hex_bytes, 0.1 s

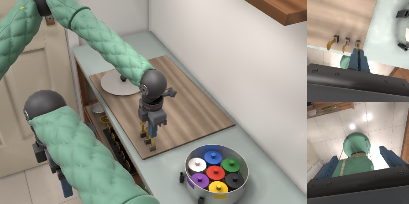R -223 715 587, 0 100 0, 45 0 -89, 110. L 3 881 906, 0 100 0, 45 0 -89, 4. Base. Camera 975, 0 63 77, 100 -1 0

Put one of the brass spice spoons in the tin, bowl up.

8008008008008008000008037FE70B800800800FFA800800800
